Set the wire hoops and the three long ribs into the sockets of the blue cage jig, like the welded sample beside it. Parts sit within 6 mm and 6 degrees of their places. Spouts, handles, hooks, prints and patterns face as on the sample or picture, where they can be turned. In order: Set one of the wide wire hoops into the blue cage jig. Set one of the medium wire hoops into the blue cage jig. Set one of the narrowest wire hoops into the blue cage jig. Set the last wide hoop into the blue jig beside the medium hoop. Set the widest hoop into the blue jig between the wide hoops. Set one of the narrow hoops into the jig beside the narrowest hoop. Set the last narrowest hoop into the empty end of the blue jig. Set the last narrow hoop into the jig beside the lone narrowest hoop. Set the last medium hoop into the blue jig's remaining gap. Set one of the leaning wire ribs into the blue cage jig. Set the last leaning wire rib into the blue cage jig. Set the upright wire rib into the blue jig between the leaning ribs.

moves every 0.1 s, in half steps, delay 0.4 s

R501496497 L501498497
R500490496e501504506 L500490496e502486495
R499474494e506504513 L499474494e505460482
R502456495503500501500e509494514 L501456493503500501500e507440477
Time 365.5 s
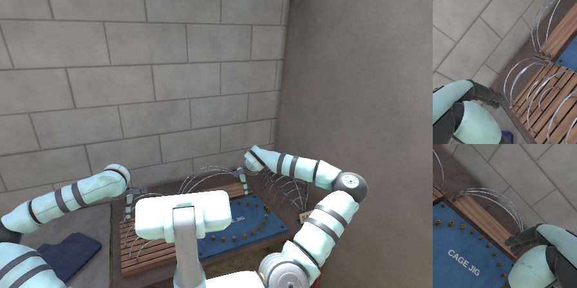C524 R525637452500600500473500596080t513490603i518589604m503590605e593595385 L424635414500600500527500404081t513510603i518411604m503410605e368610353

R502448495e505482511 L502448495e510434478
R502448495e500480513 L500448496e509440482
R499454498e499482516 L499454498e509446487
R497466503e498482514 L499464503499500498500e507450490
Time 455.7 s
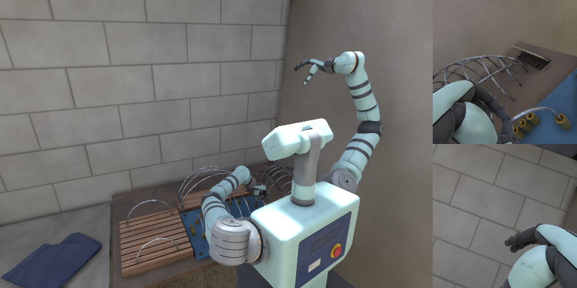C524 R590536513437570534482445581080t513490603i518589604m503590605e656583473 L559694503513599493407510465000t515467590i516457591m505462553e495647437

Lt500502500i500498500
Lt500503500i500498500
L498496496t500507501i499492500m500500501
L498490496t500509501i498491500m500501504
L498480496t500505500i499494500m500502506
L496466495500498500500t500501500m500501506
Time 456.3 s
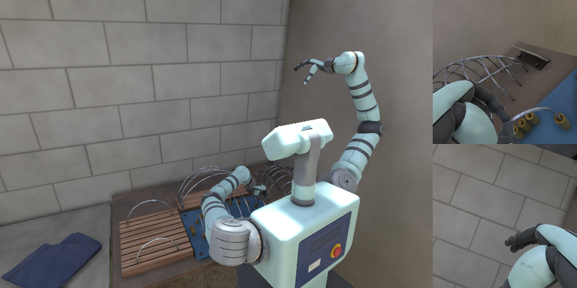C524 R590536513437570534482445581080t513490603i518589604m503590605e656583473 L559694503513599493407510465000t514469590i516455592m505462553e495648437

L492444493500492500500m500500505
L486422489500484500500m500500504
L468416478500476500500t500499500m500500502
L447422463500470500500m500500502
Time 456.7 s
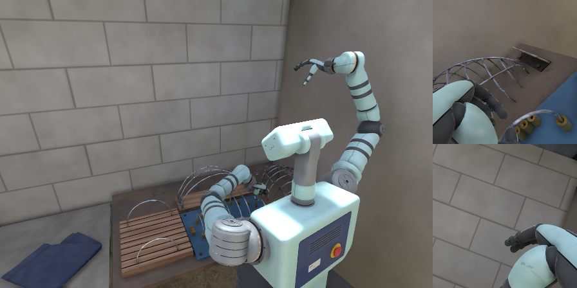C524 R590536513437570534482445581080t513490603i518589604m503590605e656583473 L558691503513599493407510465008t514476591i515447592m505464557e494647437

L429440451498468501500e402452464
L417460446497468499500e399458450
L413478441497468499500e406472440
L410488440496468502500
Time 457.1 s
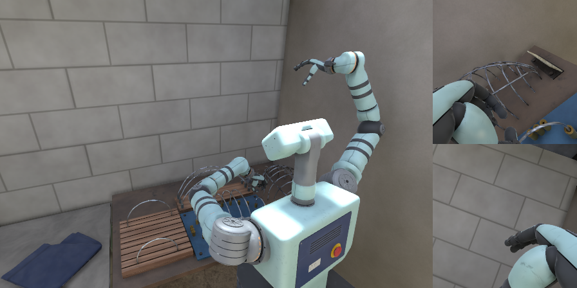C524 R590536513437570534482445581080t513490603i518589604m503590605e656583473 L551673498513599496415509449007t514474591i515447592m505464562e478637434

L409494441496468502500
L409498441497468499500
L409500441497468499500
L409500441496468502500
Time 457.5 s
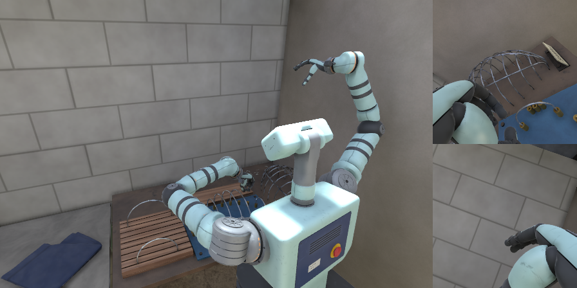C524 R590535513437570534482445581080t513490603i518589604m503590605e656583473 L535668488514599499428509431007t514474591i515447592m505464563e461630425

L409500441496468502500
L409500441498468501500
L407500442498468501500
L407500442496468500500
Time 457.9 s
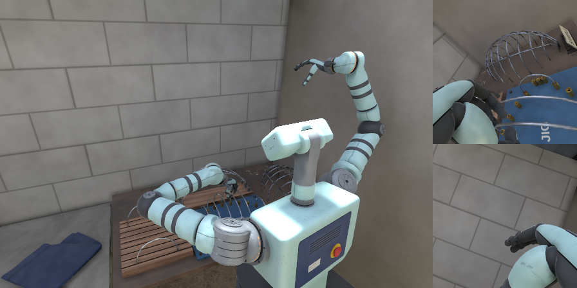C524 R590536513437570534482445581080t513490603i518589604m503590605e656583473 L516668475514599501447509416007t514474591i515447592m505464563e445627407

L409500441496468500500
L409500441498468501500
L409500443498468501500
L409502443497468499500
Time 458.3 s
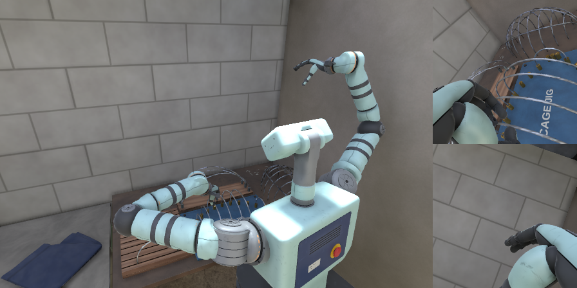C524 R590535513437570534482445581080t513490603i518589604m503590605e656583473 L496668463514599504469508405007t514474591i515447592m505464563e436623385

L409504443497468499500
L411506442498468501500
L411508442498466501500
L412510444498468501500
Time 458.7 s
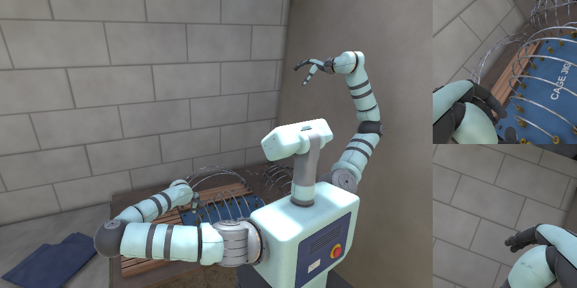C524 R590535513437570534482445581080t513490603i518589604m503590605e656583473 L476668450513599506494507400007t514474591i515447592m505464563e434617362

L417516446497470499500
L424522449497472499500
L437530459498480501500
L453536469
